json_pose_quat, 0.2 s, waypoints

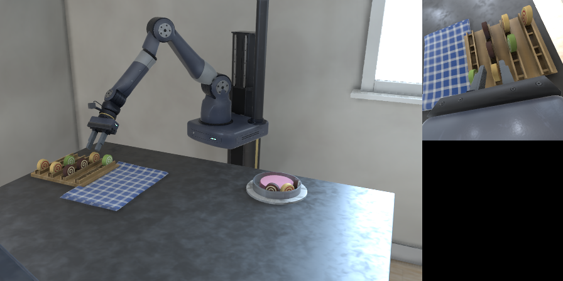R 650 -113 830, 67 22 -71, 31 -95 0, 32. Base. Camera 1459 1218 1376, -71 -63 -33, -67 74 1
{"arm": {"position": [0.650, -0.113, 0.830], "rotation": [0.059, -0.914, -0.144, -0.374], "gripper": 0.032}, "base": [0.000, 0.000, 0.000]}

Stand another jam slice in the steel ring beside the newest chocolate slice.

{"arm": {"position": [0.650, -0.112, 0.816], "rotation": [0.061, -0.913, -0.143, -0.377]}}
